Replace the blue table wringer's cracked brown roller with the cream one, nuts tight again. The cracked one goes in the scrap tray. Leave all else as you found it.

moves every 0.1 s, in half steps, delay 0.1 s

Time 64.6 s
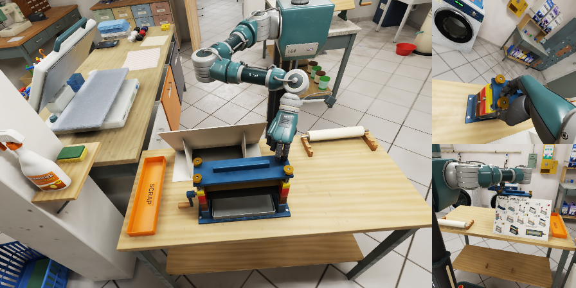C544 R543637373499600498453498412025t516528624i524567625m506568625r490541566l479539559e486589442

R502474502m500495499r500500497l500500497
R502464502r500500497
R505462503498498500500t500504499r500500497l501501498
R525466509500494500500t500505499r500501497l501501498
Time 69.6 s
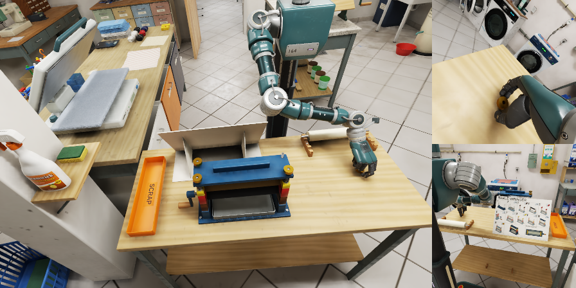C544 R635698396501600498529497404038t515520624i524573625m507574625r490540562l478540555e547633438

R500478502t499497500r500500502e495510507
R500470502t500503500l501500502e497508507
R498456500t500502500i499503501m500503501r500501501e493496495
R496440499r500501502l501499502e489482486
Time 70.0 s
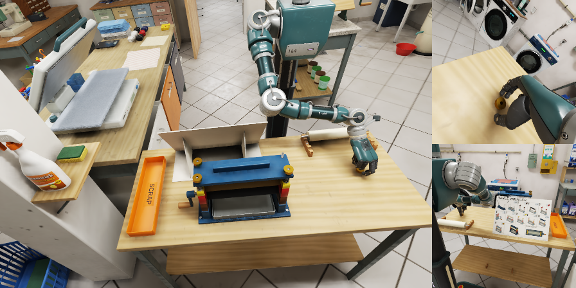C544 R635694396501600498529498404042t514516625i524573625m507574625r490539564l478540557e546634439

R480422492500504500500m500502500r500501501e477472479
R457410481500512500500i500501500e464466475
R432408470500520500500e448464477
R414412464500524500500
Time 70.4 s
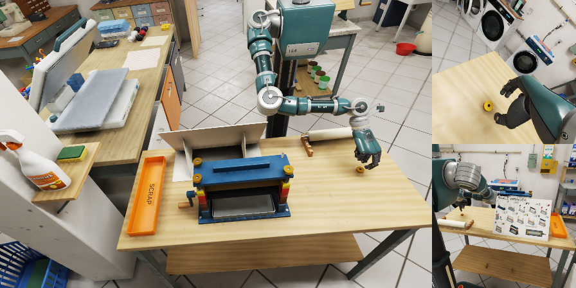C544 R631680394501600497526497404044t515517625i523576626m507576625r490540566l479539559e541629436

R405416460500526500500
R400418459500526502500
R402418459500526502500e438460489
R402418457500526502500e441456491
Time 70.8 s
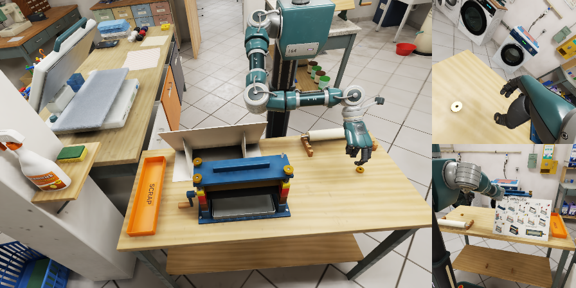C544 R615665387501600497511497401044t515517625i523576626m507576625r490540566l479539559e529623433

R402418457500526500500e443456494
R402418459500526500500e448458497
R402418459500526500500e452458498
R404418458500526502500e456456498
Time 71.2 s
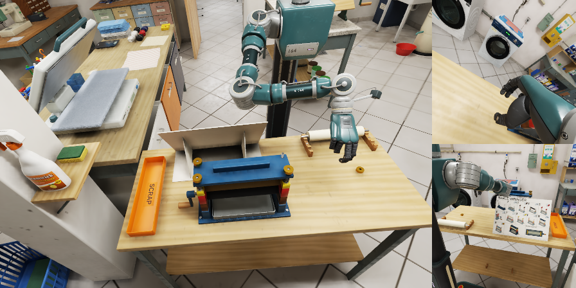C544 R592646377500600497491497400044t515517625i523576626m507576625r490540566l479539559e517614432

R402422459500526502500e459454499
R400428457500526502500
R395444454500526500500
R389464453500526500500
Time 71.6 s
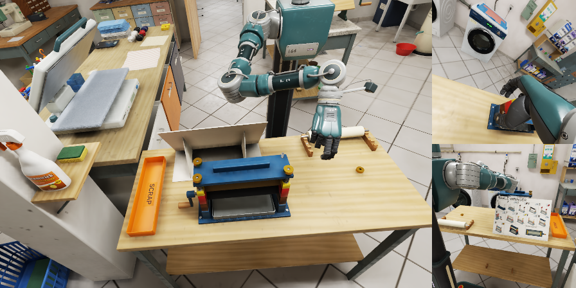C544 R574632369500600498475498403044t515517625i523576626m507576625r490540566l479539559e508605432

R391484453500526500500
R400498457498524502500
R427514469498516502500
R462528484498508502500e486504509
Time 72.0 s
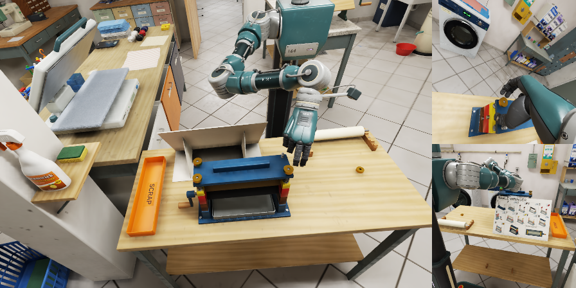C544 R552626360500600498458498409044t515517625i523576626m507576625r490540566l479539559e500602435

R487530497
hold
R502504502500500500500
hold
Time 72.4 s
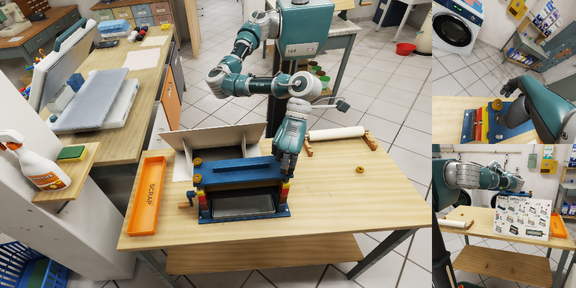C544 R543631356499600498453497412044t515517625i523576626m507576625r490540566l479539559e498604437

hold
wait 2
R505498503
R505496503
R505496503
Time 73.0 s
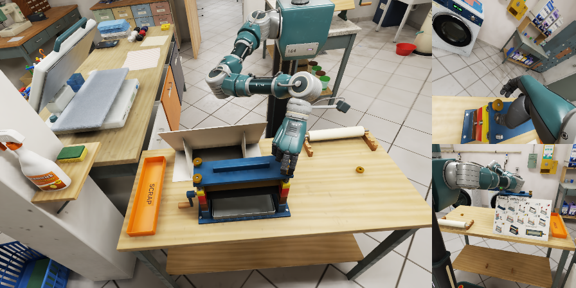C544 R543631356499600498453498412044t515517625i523576626m507576625r490540566l479539559e498603436

hold
hold
hold
R502516502
R500530502
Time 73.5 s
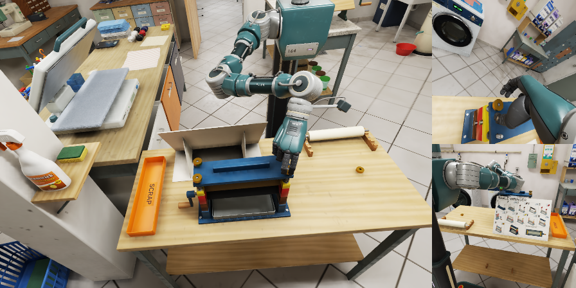C544 R544631356499600498453497412044t515517625i523576626m507576625r490540566l479539559e498603436

R500536502
R500524502t500504500i500496500m500497500
R502514502t500509500i500491500m500492500
Rt500505500i500498500m500495501
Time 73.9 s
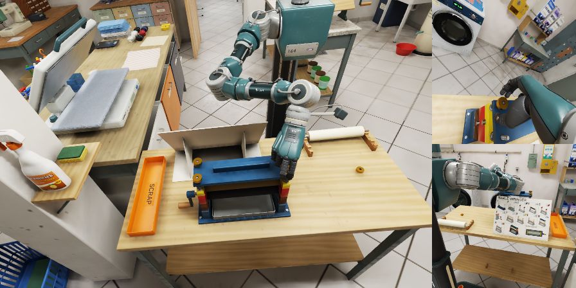C544 R544637356499600498453498412042t515518625i523575626m507576625r490540566l479539559e498606437

Rt501506499i500497499m500498500r500500499l500500499
Rt500502500i500496500m500498500r499500500l500500501
Rt500504500i500495500m500494500l500500501
Rt500503500i500496500r500500501
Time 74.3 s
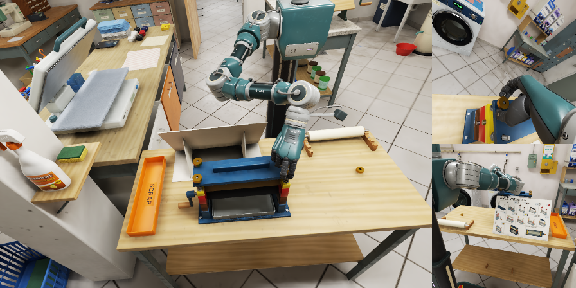C544 R544637356499600498453497412028t515526624i524568626m507569625r490540566l479539559e498607437

Ri500499499m500499499r501500500l500500499
R503496503t500505498i500498499m500499498r500500497l500500497
R503486503l501500497
R503474503t500506499i500496500m500496499r500500497
